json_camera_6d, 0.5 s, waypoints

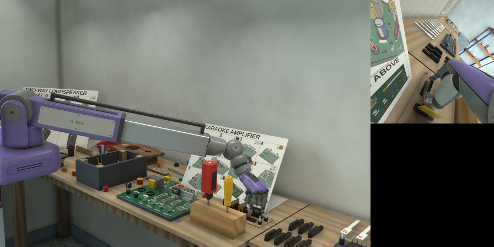R 264 310 1517, -3 98 21, 73 16 -66, 12, tips 15 25 122, 16 70 123, 7 33 80, -8 30 72, -16 31 63. Base. Camera 646, 3 -98 -21
{"arm": {"position": [0.264, 0.310, 1.517], "rotation": [0.680, -0.134, 0.721, 0.733, 0.158, -0.662], "gripper": 0.012, "thumb": [0.015, 0.025, 0.122], "index": [0.016, 0.070, 0.123], "middle": [0.007, 0.033, 0.080], "ring": [-0.008, 0.030, 0.072], "little": [-0.016, 0.031, 0.063]}, "base": [0.000, 0.000, 0.000]}

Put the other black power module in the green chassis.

{"arm": {"position": [0.225, 0.246, 1.524], "rotation": [0.676, -0.134, 0.725, 0.736, 0.156, -0.658], "gripper": 0.000, "thumb": [0.017, 0.042, 0.116], "index": [0.018, 0.050, 0.118], "middle": [0.007, 0.032, 0.074], "ring": [-0.008, 0.028, 0.066], "little": [-0.017, 0.031, 0.058]}, "base": [0.000, 0.001, 0.000]}
